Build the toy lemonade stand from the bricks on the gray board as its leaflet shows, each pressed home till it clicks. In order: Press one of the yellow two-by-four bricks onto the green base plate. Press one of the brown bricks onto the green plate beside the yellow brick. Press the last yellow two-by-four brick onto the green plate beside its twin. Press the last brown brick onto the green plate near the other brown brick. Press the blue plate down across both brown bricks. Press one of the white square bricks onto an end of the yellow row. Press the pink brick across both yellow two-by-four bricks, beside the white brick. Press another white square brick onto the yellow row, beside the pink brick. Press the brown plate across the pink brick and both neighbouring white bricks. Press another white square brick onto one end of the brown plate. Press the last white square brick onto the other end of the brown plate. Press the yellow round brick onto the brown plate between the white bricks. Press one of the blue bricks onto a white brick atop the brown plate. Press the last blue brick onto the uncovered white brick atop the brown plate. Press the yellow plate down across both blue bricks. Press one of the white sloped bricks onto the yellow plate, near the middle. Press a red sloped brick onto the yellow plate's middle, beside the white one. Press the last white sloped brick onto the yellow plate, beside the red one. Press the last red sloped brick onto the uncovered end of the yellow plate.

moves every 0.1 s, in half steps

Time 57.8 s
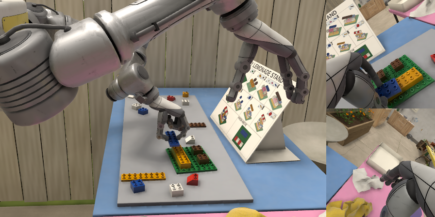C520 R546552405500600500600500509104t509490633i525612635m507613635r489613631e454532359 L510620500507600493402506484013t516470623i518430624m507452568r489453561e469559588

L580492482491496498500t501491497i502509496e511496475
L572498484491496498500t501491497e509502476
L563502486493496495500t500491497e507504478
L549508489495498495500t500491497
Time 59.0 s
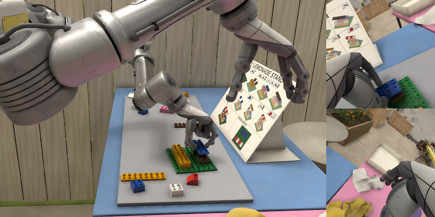C520 R546552405500600500600500508104t509490633i525612635m507613635r489613631e453532359 L531624495509599487402506480013t516470623i518430624m507452568r489453561e471561580

L498506502502496502500
L500512500505494503500
L500510500504496501500
L498508500
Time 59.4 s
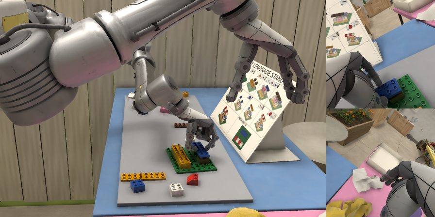C520 R546552405500600500600500508104t509490633i525612635m507613635r489613631e453532359 L531626495508599490403505477013t516470623i518430624m507452568r489453561e472562577

L497506503
L498504502
hold
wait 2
Lt500496499i500505498
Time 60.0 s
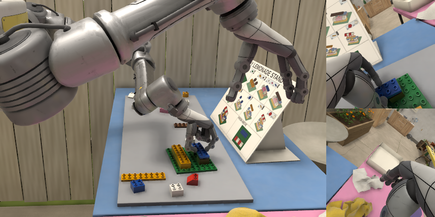C520 R546552405500600500600500509104t509490633i525612635m507613635r489613631e453532359 L531627495508599490403506477014t516470622i518430624m507452568r489453561e471563577

Lt500500501i500500501
Lt500501500i500499500
Lt500501500
Lt500502500i500498500
Li500498500
Lt499505500i499493500m500500501r500501501
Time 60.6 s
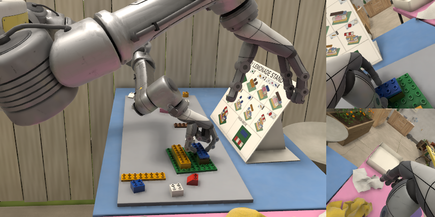C520 R546552405500600500600500509104t509490633i525612635m507613635r489613631e453532359 L531628495508599490403506477016t516472622i518428624m507452568r489453561e471563577

Lt499506500m500501506r500502505
L496496501t500503500i499496500r500501506
L496494501m500500507r500501506
L498486502t500499500m500500506r500501505
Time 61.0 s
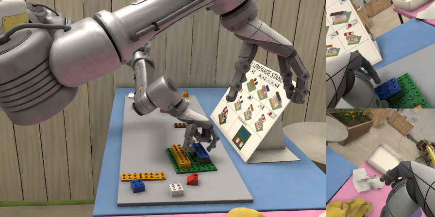C520 R546552405500600500600500509104t509490633i525612635m507613635r489613631e453532359 L531627495508599490403506477023t515477622i517422624m507453575r489455567e471563577

L498478502t500498500i500502500m500500506r500502505
L499482504505500503500t501494500i500506500r500501503e508480492
L498494509510500508500t502491500i501509500e510478488
L498498511510500510500t502490500i501510500
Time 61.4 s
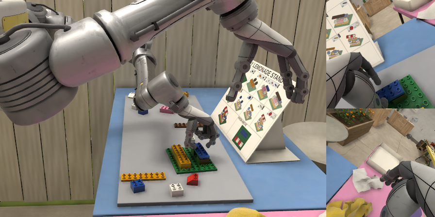C520 R546552405500600500600500508104t509490633i525612635m507613635r489613631e453532359 L531625496505600493403504477015t516471622i518428624m507453580r489457571e473559577

L498498511510498508500t502490500i501506500
L500498510510498506500t501495500i501506500
L499498506507500505500t500498499i500503499
Lt501492497i502510496m500500498r500500498
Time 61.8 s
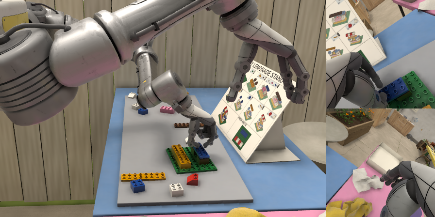C520 R546552405500600500600500508104t509490633i525612635m507613635r489613631e453532359 L531625498500600500403500477002t517463622i519435624m507453580r489457571e474557574

L497498503t500498500i500502500m499500500r500500501
Lt500496499i500504499m500500499r500500499
Lt499502502i499498502m500500501r500500501
Lt500498501i500503501
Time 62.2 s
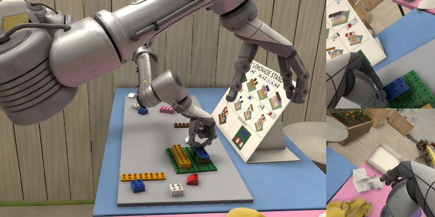C520 R546552405500600500600500509104t509490633i525612635m507613635r489613631e453532359 L531625498500600500403500477000t518459621i519440623m507453579r489457571e474557575

L498498500t500497501i500503501
Lt501495500i501505500
L498502500t501495498i501505497
L498508502t502487494i503514492m500500497r500500497
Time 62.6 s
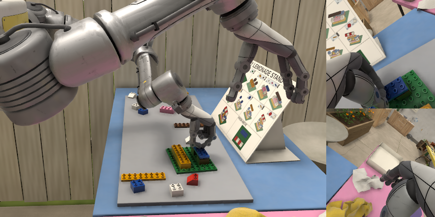C520 R546552405500600500600500509104t509490633i525612635m507613635r489613631e453532359 L531625498500600500403500477000t519455622i520443623m507453580r489457571e474557574

L498514502t502484493i503516491
L498520502t501491497i502509496m500500496r500500497
L496528501t501491497m500500497r500500497
L498536500t502482492i503516490m500500497r500500497
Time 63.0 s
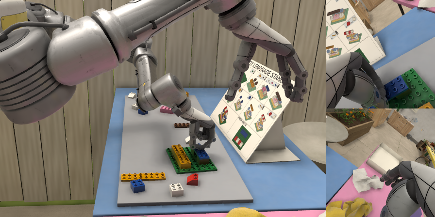C520 R546551406500600500600500509104t509490633i525612635m507613635r489613631e454532359 L531627498501600500403501476000t519455621i520445622m507453575r489457567e473559574

L498534498t503477489i504521487m500500497r500500497
L498536498t503478490i504520488m500500497r500499497
L496534499t502478491m500500497r500499497
Lt502478491m500500497r500499497
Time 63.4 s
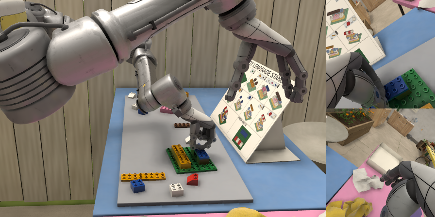C520 R546551406500600500600500509104t509490633i525612635m507613635r489613631e454532359 L531627498502600500403502477000t519455619i520445620m507453572r489456563e473560574

L494524499t502478491m500500497e501504494
L494510499t499503503i499498503m500500510r500501509
L496496499t500501503i500500503
L496484499
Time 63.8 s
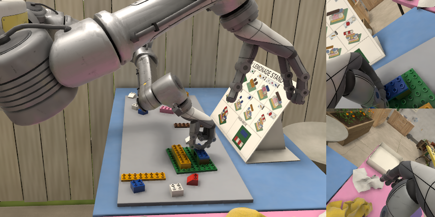C520 R546552405500600500600500508104t509490633i525612635m507613635r489613631e454532359 L531627498500600500403500477000t518457622i520444623m507453579r489457570e474558574

L496474501t500497501i500500501
L496470501t501492497i501508496m500500499r500500499
L496476501t502483492i503517490m500500496r500500497
Lt503476487i505524483r500500497
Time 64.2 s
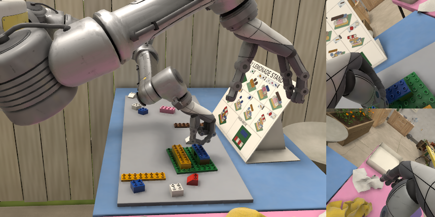C520 R546551405500600500600500508104t509490633i525612635m507613635r489613631e453532359 L531622497500600500403500477000t519455622i520445624m507453579r489457570e474556575

Lt503477488i505522484m500500496r500500497
L498500502t503477489m500500497r500500497
L498498502t503477488m500500497r500500497
Lt504483491i504517489m500500497
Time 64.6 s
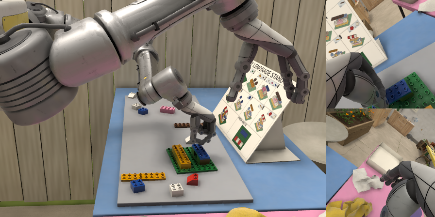C520 R546552405500600500600500509104t509490633i525612635m507613635r489613631e453532359 L531622498500600500403500477000t519455622i520445623m507453574r489456565e474556575

Lt502489498i501507498m499501505
Lt497511511i499485512m499499527r500500501
Lt493534515i501458514m498470554r500500503
Lt491552508i506446507m499446552r500500505
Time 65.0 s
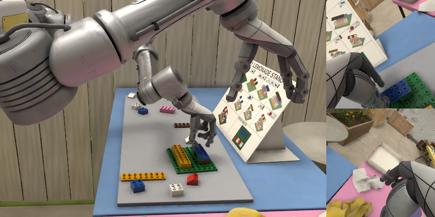C520 R546552405500600500600500509104t509490633i525612635m507613635r489613631e453532359 L531622498500600500403500477032t514476636i519415638m505440618r489457567e474555575

Lt494538501i505466500m501445531r500500505
Lt497522497i505482496m502467508
R497496503 Lt499510498m501482500
Lt499507498m500490499
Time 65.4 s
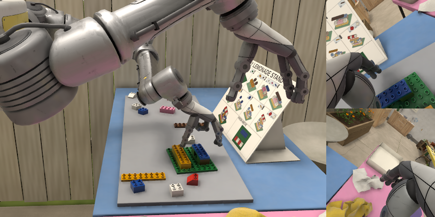C520 R546551405500600500600500509104t509490633i525612635m507613635r489613631e453532359 L531622498500600500403500477100t509507634i525388635m507394635r489457571e474555575

Lm500494500
L496496499500502500500t500498500i500505501m500505500
L492490492500510500500t501493501i500509501m500510500
L489486480500520500500t502490501i500511501m500512500
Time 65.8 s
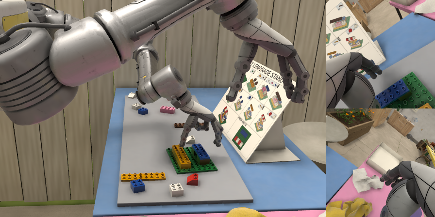C520 R546551405500600500600500509104t509490633i525612635m507613635r489613631e453532359 L530621496500600500402500482094t510505634i525395636m506396635r489457571e474555575

L484486467500532500500t502489500i500511500m500511500
L478490456500542500500t502489500i500510500m500510500
L474496446498552500500t502490500i500511500m500510500e503486497
L473498440498558500500t502490500i500510500m500511500
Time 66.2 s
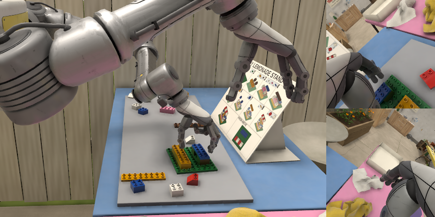C520 R546551405500600500600500508104t509490633i525612635m507613635r489613631e453532359 L526619485500600501401500516067t512491634i525408636m506409635r489457571e475552574

L472498437498558498500t502489500i500511500m500511500
L470498437498560498500t502489500i500510500m500505500
L470498437498560500500t501492500i500505500m500504500
L472500437498560500500t500497500i500503500m500503500e510478471
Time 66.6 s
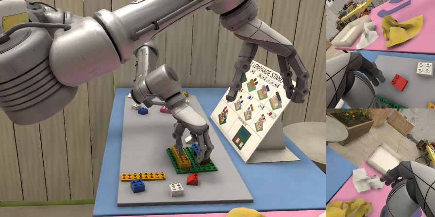C520 R546551405500600500600500508104t509490633i525612635m507613635r489613631e453532359 L519620471500600501418500558045t514480634i525419636m506418635r489457571e476550571

L472500437498560500500t500502500m500501500
L470500437498558500500t500494499i500505499m500503499r500500499
L470502439498558500500t500499500i500501500m500501500r499500500
L473504440498558500500t500496500i500502500m500502500r499500500
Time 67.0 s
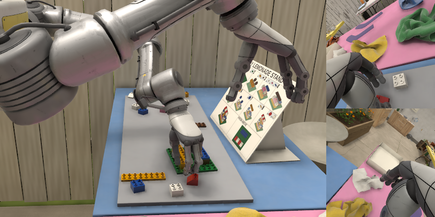C520 R546551405500600500600500508104t509490633i525612635m507613635r489613631e453532359 L514621457500600501452499588040t514477634i525422635m506420635r489457571e479543562

L476504446498552500500t500501501i500498501m500500501r500500501
L480506455498542500500i500499500
L485508470498528500500e503476448
L491510486498514500500e502488463
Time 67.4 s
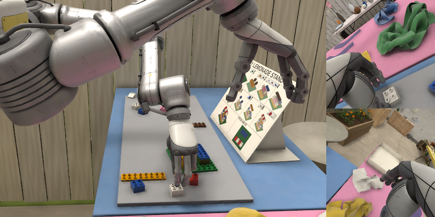C520 R546551405500600500600500508104t509490633i525612635m507613635r489613631e454532359 L510623448500600500478500597041t514478634i526421635m506420636r489457572e480536550

L495506497500506500500e500494480
Le499502494
hold
hold
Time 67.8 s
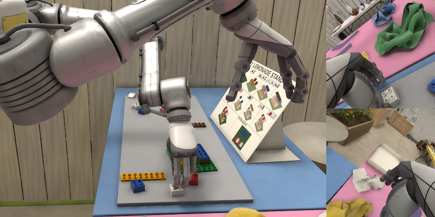C520 R546551405500600500600500509104t509490633i525612635m507613635r489613631e454532359 L510624448500600500479500598042t514478634i526420635m506420636r489457572e480535548

hold
L496498501
L495498503
hold
hold
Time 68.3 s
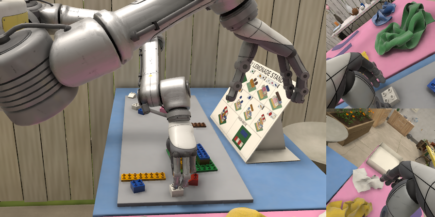C520 R546551405500600500600500508104t509490633i525612635m507613635r489613631e454532359 L510624448500600500479500598042t514478634i526420635m506420636r489457572e480535549

hold
L496512501
L496526499
L496528499
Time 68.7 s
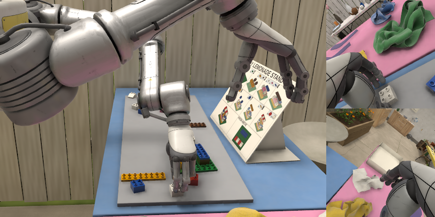C520 R546551405500600500600500508104t509490633i525612635m507613635r489613631e454532359 L510627448500600500479500598042t514478634i526420635m506420636r489457572e480537548

L497524503t500497500i500502500m500502500
L497514503t501494500i500505500m500506500
L496506501t501491500i500509500m500509500
Lt502490500i500510500m500510500
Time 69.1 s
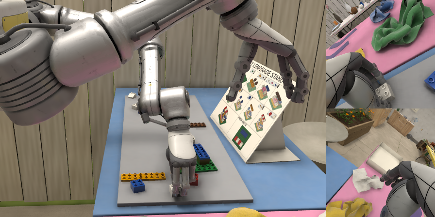C520 R546551405500600500600500509104t509490633i525612635m507613635r489613631e454532359 L510630448500600500479500598029t515472635i526427636m506427636r489457572e479541547

Lt500499500i500505500m500503500
Lt501492498i499503499m500504498r500500499
Lt502479493i498509497m500509495r500500497
Lt504466487i498514495m500515493
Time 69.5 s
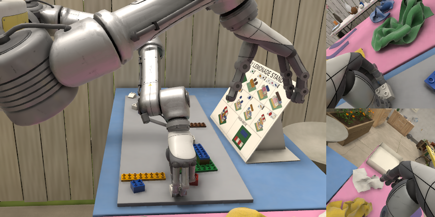C520 R546551405500600500600500508104t509490633i525612635m507613635r489613631e454532359 L510630448500600500479500598027t515471634i525428636m507428635r489456570e479541547

L497498503t504465486i498517494m499517493r500500497
L497488503t504465486i498518494m499518493r500500497
L497470505t504466486r500500497
L500454520t504466486r500500497e503458512
